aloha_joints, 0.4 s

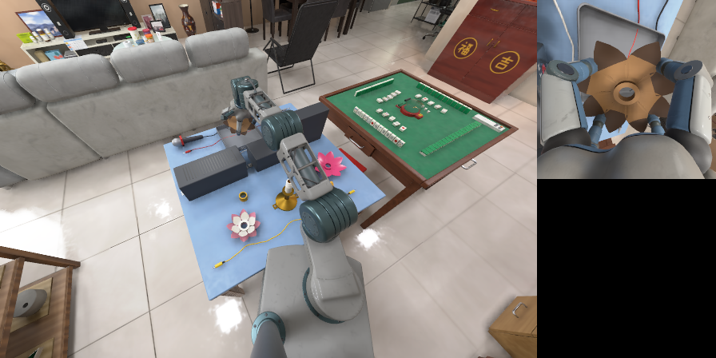R joints -15 -22 60 40 4 53 28, 751 424 149, 39 24 -89, 91 5 41, 120, tips 0 -69 157, 70 0 158, 0 70 158, -69 0 158. Torso joints 586. Base. Head 8 56. Camera 11 173 746, 55 8 -83, 14 -99 0
[-0.269, -0.375, 1.053, 0.692, 0.066, 0.923, 0.483, 0.75, 0.000, -0.069, 0.157, 0.070, 0.000, 0.158, 0.000, 0.070, 0.158, -0.069, 0.000, 0.158, 0.586, 0.000, 0.000, 0.000, 0.138, 0.977]

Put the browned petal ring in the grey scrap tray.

[-0.316, -0.318, 1.200, 0.624, 0.054, 0.781, 0.776, 0.65, 0.000, -0.060, 0.158, 0.056, -0.001, 0.158, -0.001, 0.057, 0.158, -0.055, -0.001, 0.158, 0.586, 0.000, 0.000, 0.000, 0.136, 0.975]
